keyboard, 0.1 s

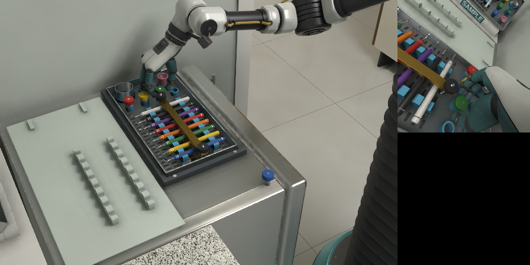R -114 863 1143, -2 100 0, -88 -2 -48, 28, tips 15 24 124, 24 69 125, 5 65 124, -11 43 56, -22 42 51. Base. Camera 901, -1 67 75, 100 1 0

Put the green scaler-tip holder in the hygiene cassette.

> r5 z4 middle 0 1 0
